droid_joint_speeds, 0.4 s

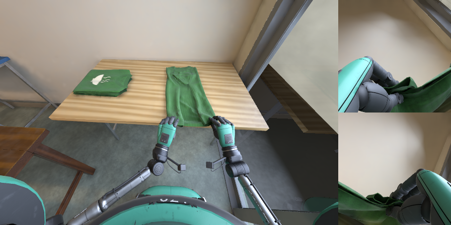R joints -24 20 -7 109 14 28 1, 447 -186 872, 91 22 -36, 35 8 93, 0, tips 15 39 126, 21 54 126, 2 51 127, -12 47 121, -27 48 109. L joints -2 22 -48 102 61 41 -55, 436 -11 870, 90 -27 -35, -33 10 -94, 0, tips 15 -39 125, 22 -52 126, 4 -51 126, -13 -47 121, -28 -49 110. Torso joints 278. Base. Head 3 46. Camera 119 4 1326, 63 4 -78, 5 -100 0

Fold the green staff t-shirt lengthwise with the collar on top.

[-0.09, -0.01, 0.11, 0.37, 0.05, -0.57, -0.02, 1.00, 0.000, 0.000, 0.000, 0.000, 0.000, 0.000, 0.000, 0.000, 0.000, 0.000, 0.000, 0.000, 0.000, 0.000, 0.000, -0.29, -0.20, 0.33, 0.38, 0.49, -0.54, -0.69, 1.00, 0.000, 0.000, 0.000, 0.000, 0.000, 0.000, 0.000, 0.000, 0.000, 0.000, 0.000, 0.000, 0.000, 0.000, 0.000, 0.000, 0.000, 0.000, 0.000, 0.00, 0.00]
